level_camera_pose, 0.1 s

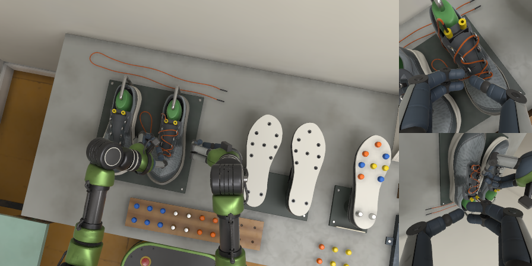R -16 1274 137, -56 71 42, -82 -55 -15, 3, tips 0 -11 130, 12 10 130, -12 9 130. L -150 1352 144, 29 86 43, 66 15 -74, 7, tips 0 14 131, 12 -10 131, -12 -9 131. Base. Camera 1452, -1 99 13, 100 1 0
R496818284444571542418445485003t500500500i500500500m500500500 L462838286529586543566515426007t500500500i500500500m500500500 B500500500

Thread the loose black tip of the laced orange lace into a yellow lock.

L462836285532570563548546425005t500497499
